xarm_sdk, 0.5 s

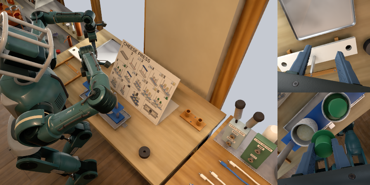R 294 47 223, -1 -1 -100, 4 -100 1, 31. L 340 436 134, -1 0 -100, 0 -100 0, 47. Base. Camera 305 -825 1213, 16 60 -78, 97 -25 0
right.set_servo_cartesian([293.5, 46.7, 222.6, 179.5, 0.4, 2.3])
right.set_gripper_position(237)
left.set_servo_cartesian([339.9, 436.2, 134.1, -179.8, 0.4, 0.1])
left.set_gripper_position(366)
base.move(0.0, 0.0, 0.0)

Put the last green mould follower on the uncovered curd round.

right.set_servo_cartesian([304.5, 90.0, 217.8, 179.9, 0.4, 0.1])
right.set_gripper_position(5)
left.set_servo_cartesian([339.9, 436.3, 133.7, -179.9, 0.4, 0.1])
base.move(0.1, 0.0, 0.0)
